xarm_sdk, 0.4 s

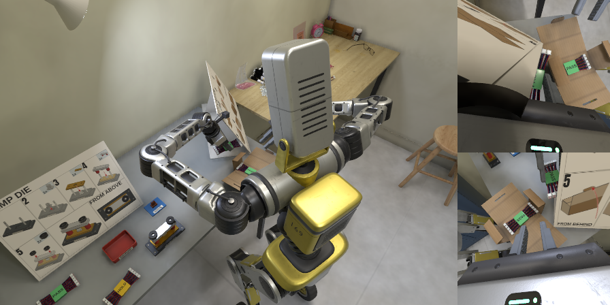R 363 -163 109, 14 75 -65, 98 -18 0, 26. L 457 -33 97, -8 -50 -86, -99 16 0, 39. Base. Camera -273 435 991, 57 -37 -74, -56 -83 -1
right.set_servo_cartesian([362.9, -163.0, 109.2, 179.9, -49.5, 79.9])
right.set_gripper_position(199)
left.set_servo_cartesian([456.7, -32.6, 97.0, 179.8, -30.2, -99.1])
left.set_gripper_position(298)
base.move(0.0, 0.0, 0.0)

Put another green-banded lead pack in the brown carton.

right.set_servo_cartesian([440.0, -174.8, 74.7, 180.5, -42.4, 69.2])
left.set_servo_cartesian([456.9, -32.6, 96.8, 179.7, -30.4, -99.0])
left.set_gripper_position(205)
